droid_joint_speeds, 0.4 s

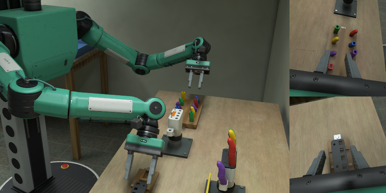R joints 79 23 -91 65 -132 101 117, 759 -289 849, 15 -62 -77, -97 -24 1, 58. L joints 40 39 -12 82 -96 96 -59, 669 341 914, 18 -68 -71, -97 -25 0, 34. Torso joints 582. Base. Camera 1161 -931 1431, -47 79 -39, 86 51 1

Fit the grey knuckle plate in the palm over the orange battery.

[-0.02, 0.01, 0.00, -0.02, -0.01, -0.03, -0.01, 0.47, 0.00, 0.00, 0.00, 0.00, 0.00, 0.00, 0.00, 0.69, 0.000, 0.000, 0.000, 0.000]
